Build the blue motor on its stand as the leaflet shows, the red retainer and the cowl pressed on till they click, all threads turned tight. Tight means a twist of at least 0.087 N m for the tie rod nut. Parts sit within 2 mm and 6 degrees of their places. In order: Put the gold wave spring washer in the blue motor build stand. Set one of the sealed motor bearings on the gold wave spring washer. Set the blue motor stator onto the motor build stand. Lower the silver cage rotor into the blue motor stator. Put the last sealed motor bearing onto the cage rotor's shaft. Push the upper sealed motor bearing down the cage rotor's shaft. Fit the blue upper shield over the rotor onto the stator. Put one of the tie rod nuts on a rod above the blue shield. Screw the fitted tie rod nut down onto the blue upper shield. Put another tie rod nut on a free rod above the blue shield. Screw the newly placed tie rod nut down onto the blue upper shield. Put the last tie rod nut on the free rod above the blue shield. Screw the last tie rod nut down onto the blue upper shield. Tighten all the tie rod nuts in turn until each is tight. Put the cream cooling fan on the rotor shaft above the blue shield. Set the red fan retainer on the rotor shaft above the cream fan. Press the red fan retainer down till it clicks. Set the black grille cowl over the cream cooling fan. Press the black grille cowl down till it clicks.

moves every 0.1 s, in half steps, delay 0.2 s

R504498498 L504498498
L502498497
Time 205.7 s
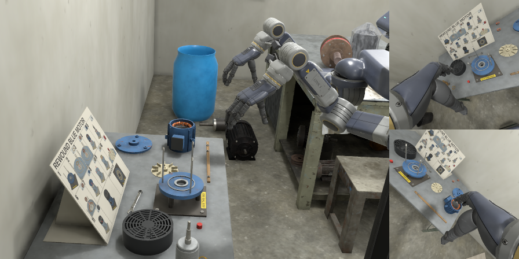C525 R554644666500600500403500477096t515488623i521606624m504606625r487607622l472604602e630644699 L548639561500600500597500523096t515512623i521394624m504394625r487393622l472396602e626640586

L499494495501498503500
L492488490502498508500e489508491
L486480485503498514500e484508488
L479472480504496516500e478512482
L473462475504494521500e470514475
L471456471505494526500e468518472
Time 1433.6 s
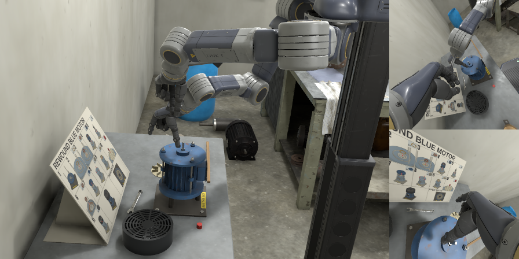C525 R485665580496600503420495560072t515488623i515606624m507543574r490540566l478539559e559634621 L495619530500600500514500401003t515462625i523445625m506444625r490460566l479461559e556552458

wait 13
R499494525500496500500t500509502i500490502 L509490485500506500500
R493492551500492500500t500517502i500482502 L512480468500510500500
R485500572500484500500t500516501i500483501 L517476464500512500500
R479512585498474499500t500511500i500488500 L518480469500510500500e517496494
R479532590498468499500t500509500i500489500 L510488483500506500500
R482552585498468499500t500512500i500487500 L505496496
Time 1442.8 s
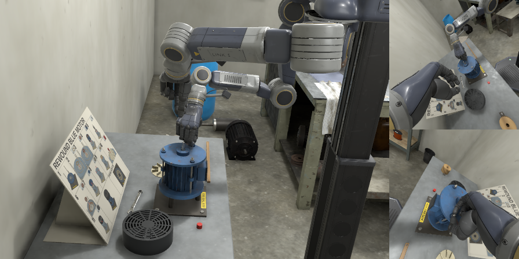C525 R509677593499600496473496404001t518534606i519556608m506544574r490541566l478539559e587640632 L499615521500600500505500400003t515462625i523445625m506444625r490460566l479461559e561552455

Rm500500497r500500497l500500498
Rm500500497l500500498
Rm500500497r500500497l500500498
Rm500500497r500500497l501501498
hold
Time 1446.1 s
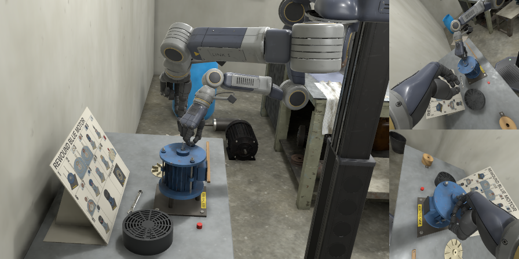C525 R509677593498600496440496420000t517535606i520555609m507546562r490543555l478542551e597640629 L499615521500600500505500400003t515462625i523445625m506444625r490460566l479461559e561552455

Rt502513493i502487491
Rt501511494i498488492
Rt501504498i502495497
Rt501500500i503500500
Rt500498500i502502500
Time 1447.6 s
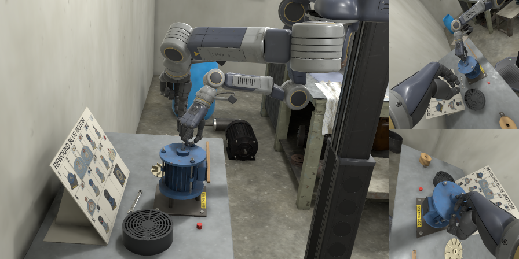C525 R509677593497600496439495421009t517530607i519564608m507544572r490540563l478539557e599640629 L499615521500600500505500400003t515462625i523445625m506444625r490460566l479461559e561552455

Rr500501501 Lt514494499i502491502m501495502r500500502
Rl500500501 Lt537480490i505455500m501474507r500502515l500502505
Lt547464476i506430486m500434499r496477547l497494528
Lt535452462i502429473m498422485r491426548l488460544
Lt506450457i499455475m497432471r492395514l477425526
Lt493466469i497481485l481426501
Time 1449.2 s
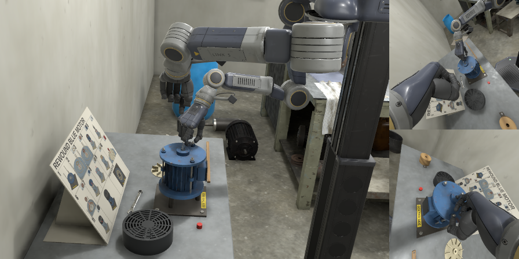C525 R509677593497600496439495421009t517530607i518564608m507543574r490540566l479539560e599640629 L499615521500600500505500400000t529449585i517448626m506456581r490459575l474461571e561552455

L506512517506500501500t498502499i500502500
L509528536513500501500t499501499i500501500
L513544552521500501500
L516556563525500501500i500501500e492570498
L519562570527500502500e495576501
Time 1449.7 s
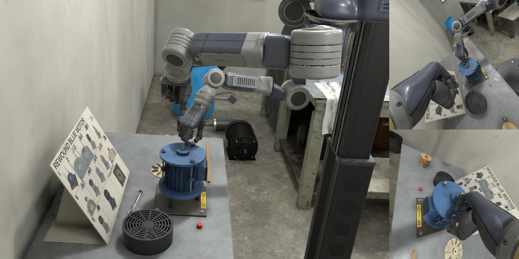C525 R509677593497600496439495421009t517530607i518564608m507543574r490540566l479539560e599640629 L499618525500600505505505400000t522455581i517451625m506456574r490460567l478461559e561556455

L522564572527500502500e493580508
L524564573524498503500
L524564573522496502500
L526564574522492502500
L526564574521490503500e513582522
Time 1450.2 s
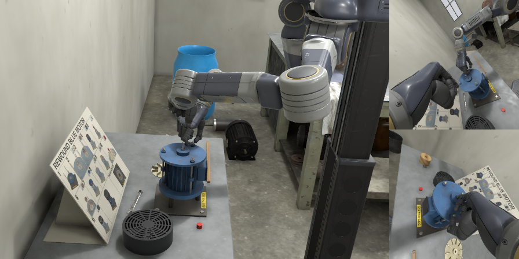C525 R508677593497600496439495421009t517530607i518564608m507543574r490540566l479539560e599639629 L504635544499596529506529404000t521456580i517452625m506456574r490460566l478461559e560577455

L527562572519486504500
L528564570519482504500
L529568569521476503500
L531570565520472505500
L530568555521472508500e597602567
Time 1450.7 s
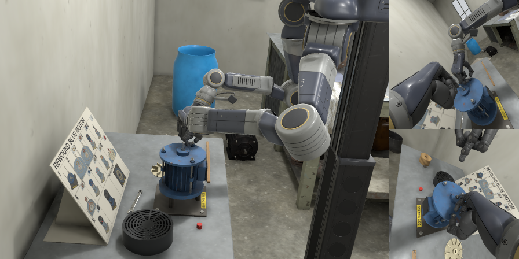C525 R509677593497600496439495421009t517530607i518564608m507543574r490540566l479539560e599640629 L510653565492588547515547413000t521456580i517452625m506456574r490460566l478461559e565601462

L524562545521474508500e608590581
L513548529516480505500e581562572
L504534512510490503500
L502522501
L502512501
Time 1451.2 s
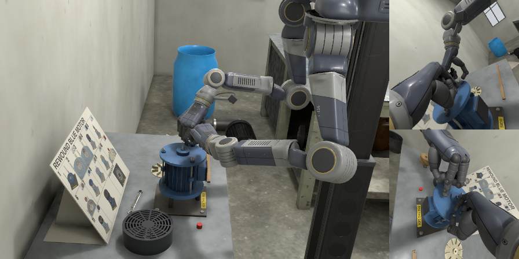C525 R509676593497600496439495421009t517530607i518564608m507543574r490540566l479539560e598639629 L516670579475577559531564430000t521456580i517452625m506456574r490460566l478461559e589626481

hold
L503500499
hold
hold
hold
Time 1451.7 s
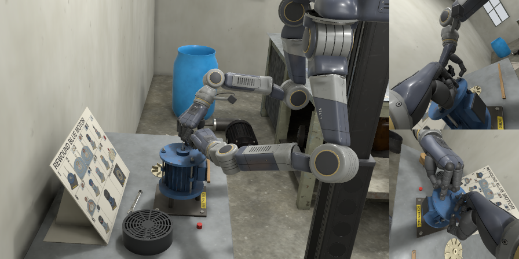C525 R508677593497600496439495421009t517530607i518564608m507543574r490540566l479539560e598639629 L515673579474576560532565431000t521456580i517452625m506456574r490460566l478461559e592628484

hold
L500500500
R502498501
hold
hold
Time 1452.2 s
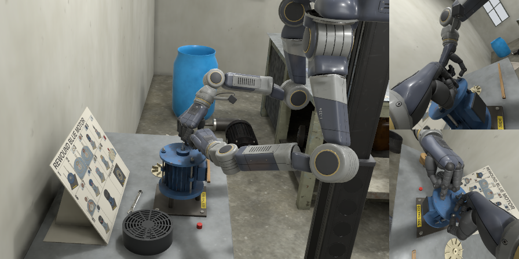C525 R509677593497600496439495421009t517530607i518564608m507543574r490540566l479539560e598639629 L515673579474576560532565431000t521456580i517452625m506456574r490460566l478461559e592628484

hold
L502502501
L502504501
L501506503
L502506504
L502506504
L503504502
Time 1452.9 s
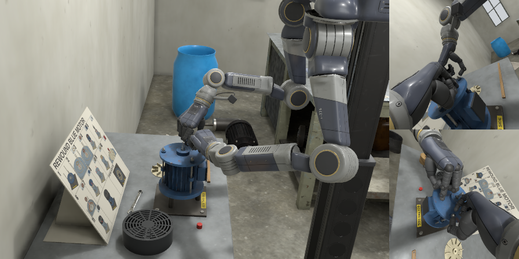C525 R509676593497600496439495421009t517530607i518564608m507543574r490540566l479539560e598639629 L515674579474576560532565431000t521456580i517452625m506456574r490460566l478461559e592629485

L502502501
hold
hold
hold
hold
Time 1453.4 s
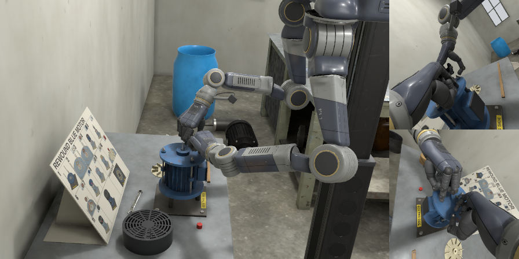C525 R509676593497600496439495421009t517530607i518564608m507543574r490540566l479539560e598639629 L515675579474576560532565431000t521456580i517452625m506456574r490460566l478461559e592629486

hold
L502504501
L502508501
hold
hold
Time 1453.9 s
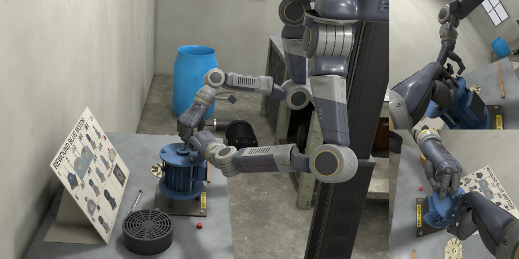C525 R509676593497600496439495421009t517530607i518564608m507543574r490540566l479539560e598639629 L515676579474576560532565431000t521456580i517452625m506456574r490460566l478461559e592629486

L502510501
L502514501
hold
hold
Li501503499
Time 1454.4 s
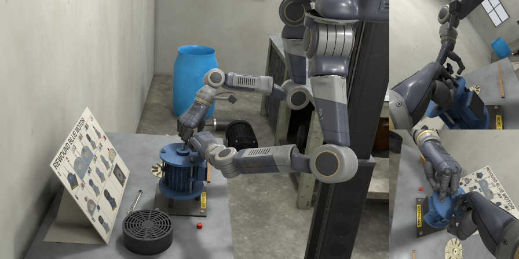C525 R509676593497600496439495421009t517530607i518564608m507543574r490540566l479539560e598639629 L515676579474575560531566432000t521456580i517451625m506456574r490460566l478461559e592630487

L501512503
Li501504499
L501516503
L501520503i500504499
L502520501
L501520503i500505498
Li501506498
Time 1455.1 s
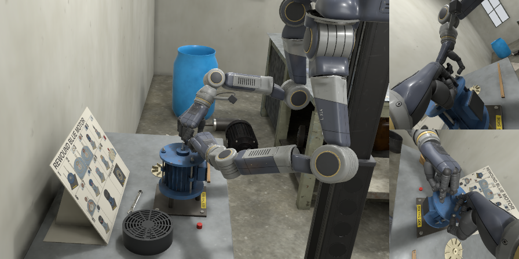C525 R509676593497600496439495421009t517530607i518564608m507543574r490540566l479539560e598639629 L515676579474575561531566432000t521456580i517450625m506456574r490460566l478461559e592630487

hold
hold
L501524503
L501526503i501506498
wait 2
Li501508497
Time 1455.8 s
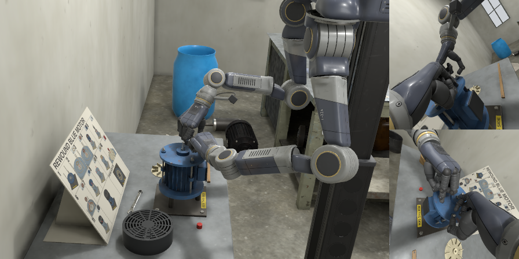C525 R509676593497600496439495421009t517530607i518564608m507543574r490540566l479539560e598639629 L515676579473575561531567432000t521456580i517450625m506456574r490460566l478461559e593630488

hold
L501526503
L501528503
L501532503
hold
Li501508497
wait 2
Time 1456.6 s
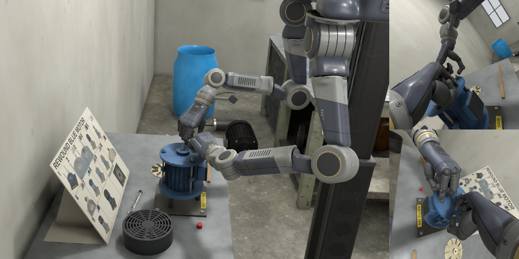C525 R509676593497600496439495421009t517530607i518564608m507543574r490540566l479539560e598639629 L516676579473574562531567433000t521456580i517450625m506456574r490460566l478461559e593630488

R498502503501494498500
R498502503501486498500 Li502509497
R498502503500484500500
R498502503498484499500
R501502503498484499500 Li501510496
R498502503500484500500 Li501511495
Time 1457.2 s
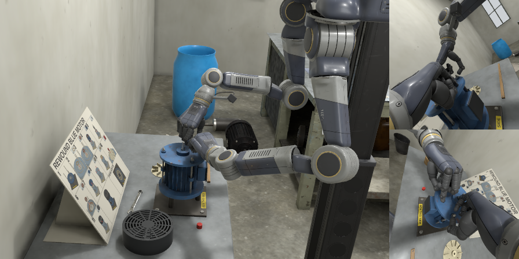C525 R509677593497600496446496416009t517530607i518564608m507543574r490540566l479539560e596640629 L515676579473574561531567433000t521456580i517450625m506456574r490460566l478461559e593630488

Li502512495
Li503514494
hold
hold
hold
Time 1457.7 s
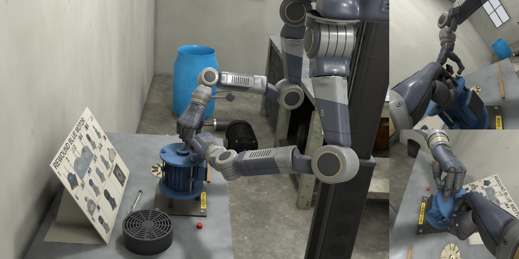C525 R509677593498600496455496411009t517530607i518564608m507543574r490540566l479539560e593640630 L516676579473574562531567433000t521456580i517448626m506456574r490460566l478461559e593630488

hold
Li500515494
Li500516494
R500502504
R497502505
Li503516493
